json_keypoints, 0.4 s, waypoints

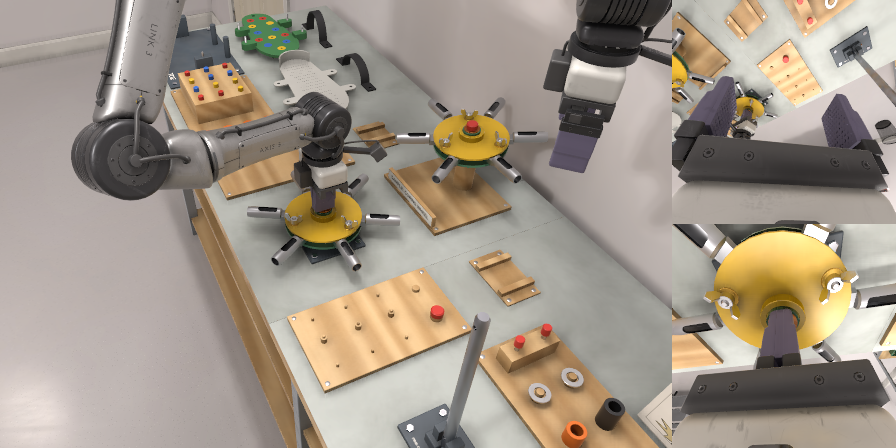R 205 -160 76, 1 0 -100, 93 -38 1, 0. L 579 -121 375, 0 0 -100, 35 -93 0, 94. Base. Camera 755 -727 756, -49 54 -68, 74 68 0
{"right": {"points": [204.6, -159.3, 196.0, 196.2, -155.8, 75.9, 214.7, -163.4, 76.1]}, "left": {"points": [579.3, -120.6, 494.8, 599.6, -174.3, 375.0, 559.2, -67.9, 374.5]}, "base": [0.0, 0.0, 0.000]}

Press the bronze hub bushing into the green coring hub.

{"right": {"points": [203.5, -159.1, 189.5, 194.9, -155.9, 69.4, 213.4, -163.5, 69.5]}, "left": {"points": [578.8, -119.6, 494.6, 599.1, -173.2, 374.8, 558.6, -66.7, 374.4]}}
